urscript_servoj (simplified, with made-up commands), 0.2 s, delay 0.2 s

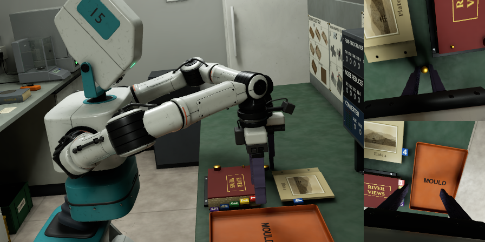R joints 123 45 -111 84 -68 95 34, 503 -292 102, 1 0 -100, 2 -100 0, 96. L joints 108 9 -108 64 -68 85 -39, 551 54 14, 0 0 -100, -100 -1 0, 27. Torso joints 240. Camera 443 -1336 608, -10 95 -29, 99 7 -11
right: servoj([2.1432, 0.7928, -1.9370, 1.4612, -1.1893, 1.6650, 0.5988])
right: rq_move(64)
left: servoj([1.8810, 0.1649, -1.8893, 1.1157, -1.1797, 1.4774, -0.6740])
left: rq_move(201)
set_torso([0.240])

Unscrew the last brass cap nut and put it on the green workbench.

right: servoj([2.1436, 0.7935, -1.9369, 1.4620, -1.1893, 1.6651, 0.5992])
left: servoj([1.8914, 0.1631, -1.8808, 1.1063, -1.1729, 1.4941, -0.6874])
left: rq_move(193)
